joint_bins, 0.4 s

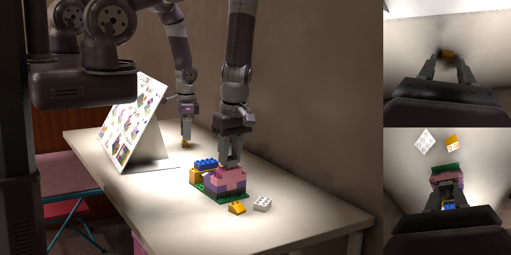R joints 11 57 -2 128 -54 -4 -49, 360 -234 112, 0 6 -100, -100 -3 0, 30. L joints 1 55 33 76 0 15 -23, 460 196 47, 1 0 -100, 37 93 0, 51. Torso joints 838. Base. Camera -232 -1086 481, 47 84 -27, 88 -48 2

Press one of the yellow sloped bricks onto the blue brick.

128 124 143 118 141 127 115 57 128 142 127 118 128 125 128 140 128 128 128 128
